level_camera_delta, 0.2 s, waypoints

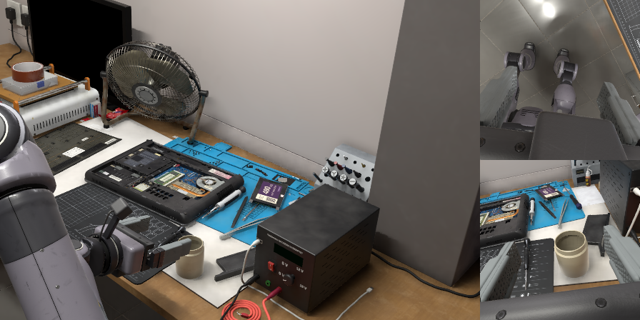R -101 651 910, 62 24 75, 77 0 -63, 94. L -493 454 1012, 0 100 0, 100 0 6, 94. Camera 762, 3 47 88, 100 -6 0

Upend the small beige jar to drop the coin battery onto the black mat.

R501501497500502500500
